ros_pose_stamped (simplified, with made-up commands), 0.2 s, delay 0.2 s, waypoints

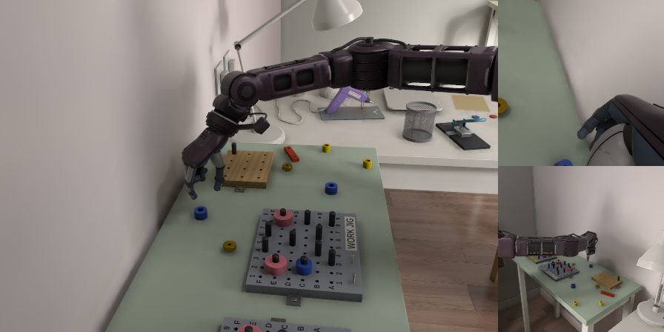R 649 -85 72, -1 1 -100, 71 71 0, 23, tips 12 14 104, 12 64 105, 5 36 62, -8 34 56, -18 33 50. Base. Camera 403 672 538, 18 -87 -47, -98 -19 -3
pose: {position: {x: 0.6491, y: -0.0847, z: 0.0720}, orientation: {x: -0.383, y: -0.924, z: 0.000, w: 0.006}}
gripper: {position: 0.0232}
thumb: {thumb_x: 0.0122, thumb_y: 0.0143, thumb_z: 0.1044}
index: {index_x: 0.0125, index_y: 0.0641, index_z: 0.1050}
middle: {middle_x: 0.0055, middle_y: 0.0362, middle_z: 0.0622}
ring: {ring_x: -0.0081, ring_y: 0.0336, ring_z: 0.0555}
little: {little_x: -0.0177, little_y: 0.0327, little_z: 0.0501}
base: {forward: 0.0000, left: 0.0000, turn_left: 0.000}

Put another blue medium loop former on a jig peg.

pose: {position: {x: 0.6679, y: -0.0973, z: 0.0480}, orientation: {x: -0.385, y: -0.923, z: -0.001, w: -0.001}}
thumb: {thumb_x: 0.0123, thumb_y: 0.0141, thumb_z: 0.1044}
index: {index_x: 0.0125, index_y: 0.0645, index_z: 0.1050}
middle: {middle_x: 0.0055, middle_y: 0.0362, middle_z: 0.0623}
ring: {ring_x: -0.0081, ring_y: 0.0336, ring_z: 0.0552}
little: {little_x: -0.0176, little_y: 0.0328, little_z: 0.0501}
base: {forward: 0.0002, left: 0.0006, turn_left: 0.000}
